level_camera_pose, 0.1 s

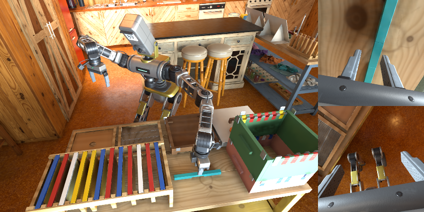R -373 531 927, 0 100 0, -85 0 53, 110. L 160 774 489, 0 100 1, 12 1 -99, 38. Base. Camera 821, -2 62 79, 100 4 0
R407633482500600500415500553110 L540693372500600501512501401038 B500500500

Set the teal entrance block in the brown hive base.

R407632482 L539695370500600500511500401038
